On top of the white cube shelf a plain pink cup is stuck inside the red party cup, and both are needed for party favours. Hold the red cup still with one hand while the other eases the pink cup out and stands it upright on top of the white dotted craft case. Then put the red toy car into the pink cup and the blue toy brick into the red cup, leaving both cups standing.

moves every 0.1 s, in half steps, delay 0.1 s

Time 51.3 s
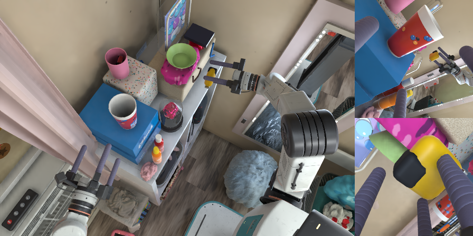C567 R536715392408521534520598492073e583637300 L451699308524511597542409500116e466697152

R415434457500494502500e471506417
R410440461500494502500e470512430
R404450467500494502500e491506448
R400458472500494502500e502502468
R399466480500494502500e497500488
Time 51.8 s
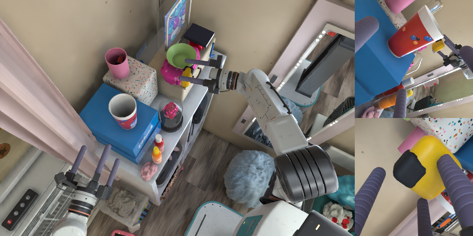C567 R510699381407521529520598493073e577638278 L451699308523510597542409500116e466697152

R395478486502496500500e492500508
R392494496502496500500e481502527
R394506504500496502500e460512536
R405520513500496502500e461514552
R421530518e467512562
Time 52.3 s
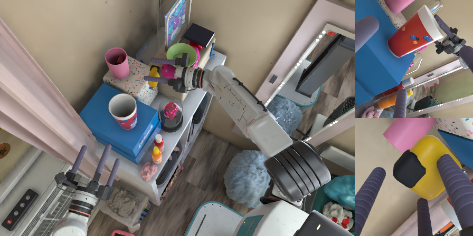C567 R480697379405521525520598494073e573639279 L451699308523511597542409500116e466697152

R443534519500498500500e467516554
R461536516e462520542
R479532511e468518532
R490526505e475514523
R498516502e483510515
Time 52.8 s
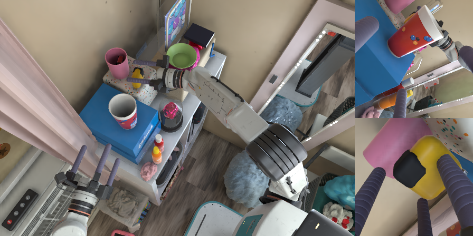C567 R466707383405521523521598495073e565643291 L451699308523511597542409500116e466697152

R502508500
R504502500
hold
hold
hold
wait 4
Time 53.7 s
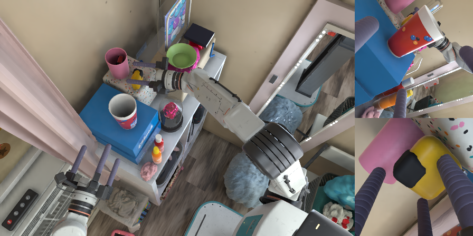C567 R466709383405521523521598495073e563644292 L451699308523511597542409500116e466697152

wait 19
R502498500500500502518
hold
hold
hold
R504498500
R516486497
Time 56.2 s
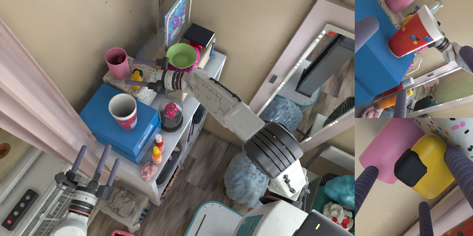C567 R466709383405520523520598495091e563644292 L451699308523511597542409500116e466697152

R532468492
R542452492498500496500
R542444496496502492460e530486470
R533452508489506485460e516494471
R519466523485508477460e501500482
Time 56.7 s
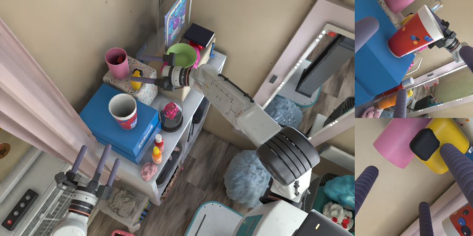C567 R473700382406524524523597493091e571640287 L451699308524510597542409500116e466697152

R512474533482512471500
R506486540482514469460
R502498542482514469460
R500506544482516469460e460518530
R501508546482518469463e460520540
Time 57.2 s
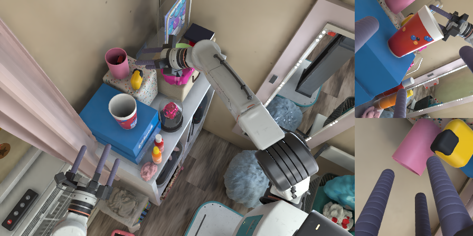C567 R476694391418551527545586475044e568642285 L451699308523511597542409500116e466697152

R501516550482518467500e449532549
R501524552482518465500e437544556
R497528552484520465500
R499528546486520467500
R502530538488520471500
